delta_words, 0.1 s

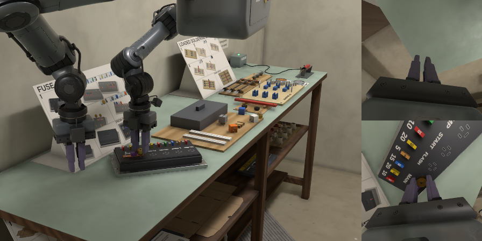R -123 576 1398, 0 100 0, 91 0 -42, 25. L -258 497 1092, 0 100 0, 91 0 41, 14. Base. Camera 649, 0 33 95, 100 -1 0

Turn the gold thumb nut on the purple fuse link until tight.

R up 1 near 1 cw 29 close 24 L right 0 B500500500
